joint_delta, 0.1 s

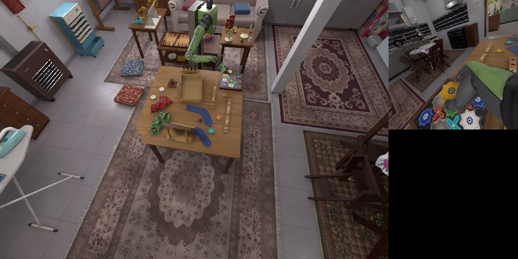R joints -23 41 122 -44 108, 461 -300 166, 62 45 -64, 59 -81 0, 32, tips 16 15 124, 15 80 125, 6 45 62, -11 43 56. Torso joints 752. Base. Camera 816 -1801 1482, -24 43 -87, 89 45 -3

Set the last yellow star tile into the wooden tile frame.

R499501501500501484t502518497i501482497m500499501r500500500 B521501550
